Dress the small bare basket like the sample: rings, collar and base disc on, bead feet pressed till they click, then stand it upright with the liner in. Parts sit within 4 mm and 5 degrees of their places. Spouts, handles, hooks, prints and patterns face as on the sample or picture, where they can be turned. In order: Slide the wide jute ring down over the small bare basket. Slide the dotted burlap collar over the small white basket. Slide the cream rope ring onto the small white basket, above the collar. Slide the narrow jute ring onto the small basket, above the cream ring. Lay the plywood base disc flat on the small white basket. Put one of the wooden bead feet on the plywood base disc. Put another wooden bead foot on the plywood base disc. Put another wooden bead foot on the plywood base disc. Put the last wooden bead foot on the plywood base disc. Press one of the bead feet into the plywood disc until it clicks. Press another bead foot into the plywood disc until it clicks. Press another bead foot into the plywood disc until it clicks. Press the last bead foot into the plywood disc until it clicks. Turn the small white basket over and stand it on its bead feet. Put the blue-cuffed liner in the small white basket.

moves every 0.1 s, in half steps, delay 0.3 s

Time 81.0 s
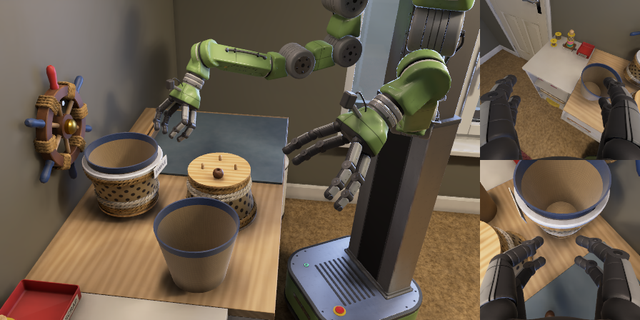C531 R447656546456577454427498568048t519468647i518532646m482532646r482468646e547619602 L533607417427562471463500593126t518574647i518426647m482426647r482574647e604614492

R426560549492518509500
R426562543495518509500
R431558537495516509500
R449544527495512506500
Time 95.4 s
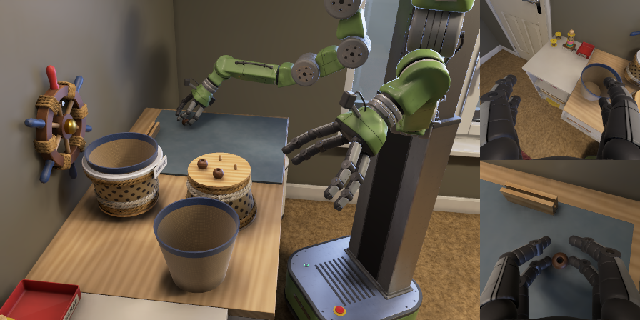C531 R448691640436575484476500597027t519478646i518521646m482522647r482478646e561635624 L532607417427562471463500593126t518574647i518426647m482426647r482574647e604614492

R501498499t500501499i500497499m500495498r500504498
R501486499t500501499i500497499m500494498r500506498
R503470494t500502499i500496498m500492498r500508498
R504448474500496500500i500497499
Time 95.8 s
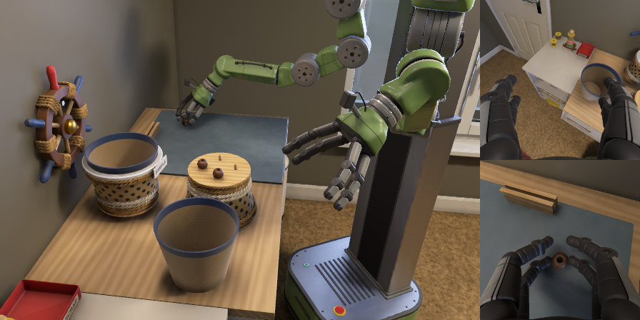C531 R448691640436575484476500597018t519483647i518517647m482521647r482479647e560635624 L532607417427562471463500593126t518574647i518426647m482426647r482574647e604614492

R508432450500490500500
R508426432500484500500
R510430417500482500500
R510434409497482500500
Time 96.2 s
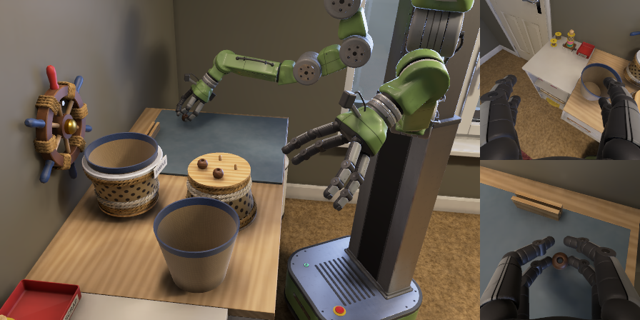C531 R448683636436575483474500597012t519485645i518513645m482520647r482480646e562634623 L532607417427562471463500593126t518574647i518426647m482426647r482574647e604614492

R511436407497480500500
R510438409499478499500
R511440407500478500500
R510440406500480500500
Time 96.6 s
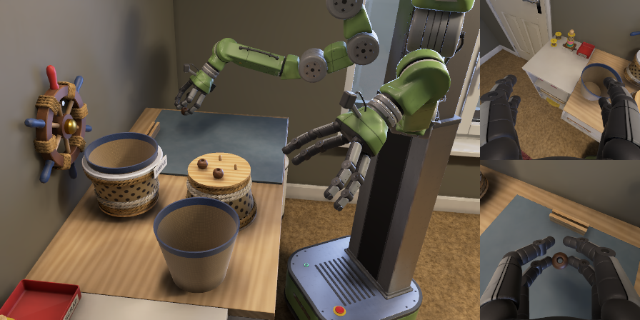C531 R451669618438575475463500593011t519485645i518513645m482520647r482480646e565630620 L532607417427562471463500593126t518574647i518426647m482426647r482574647e604614492

R511440405499480499500
R514444404497478500500
R519450404497478500500
R526458402500478500500
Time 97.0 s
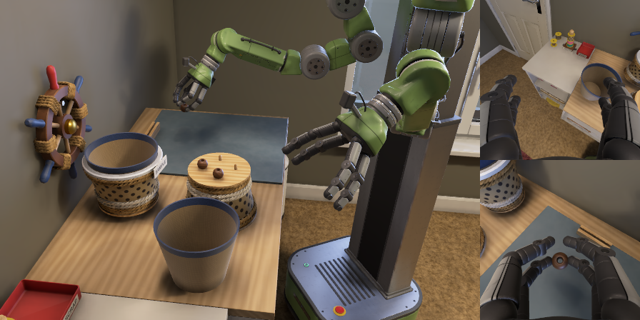C531 R453656598443575467449499586011t519485645i518512645m482520647r482480646e565626617 L532607417427562471463500593126t518574647i518426647m482426647r482574647e604614492

R532466402500480500500
R541478402499480499500
R546486402497478500500
R551496403497478500500
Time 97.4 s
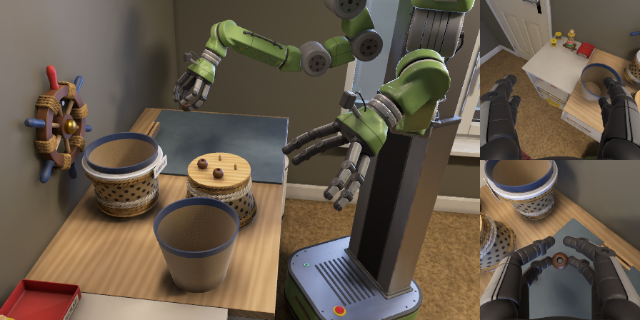C531 R458646577448575459437499577011t519485645i518512645m482520647r482480646e563622614 L532607417427562471463500593126t518574647i518426647m482426647r482574647e604614492

R554502405500478500500
R558506407500480500500
R558508407499480499500
R558508407497480500500
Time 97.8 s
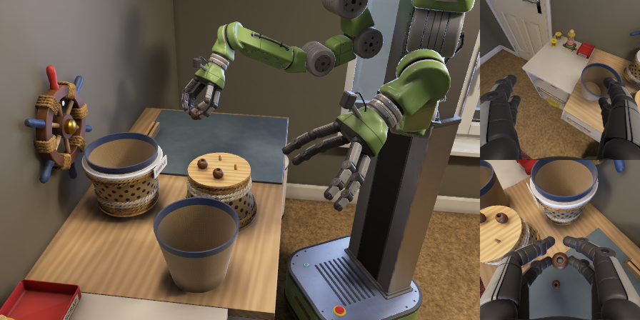C531 R468644555455575451426499567011t519485645i518512645m482520647r482480646e565621611 L533607417427562471463500593126t518574647i518426647m482426647r482574647e604614492

R556508408497480500500
R556508408499480499500
R556508408500480500500
R555506410500480500500
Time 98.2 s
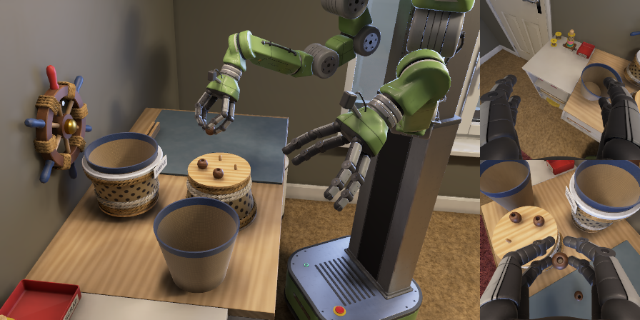C531 R480646535462575445417499556011t519485645i518512645m482519647r482480646e567621608 L533607417427562471463500593126t518574647i518426647m482426647r482574647e604614492

R551506417499482499500
R539504436499486499500
R526502459497490500500
R513500482
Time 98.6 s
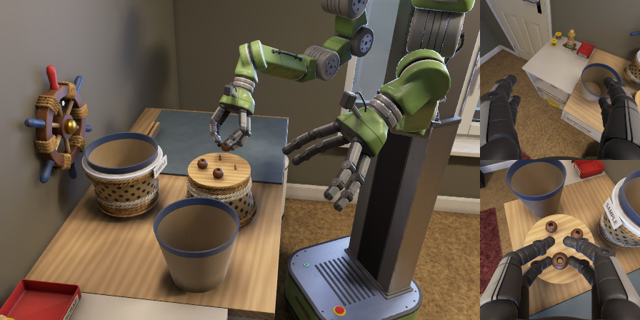C531 R492648515471575441410499544011t519485645i518512645m482519647r482480646e566621603 L533607417427562471463500593126t518574647i518426647m482426647r482574647e604614492

hold
hold
R502498504
hold
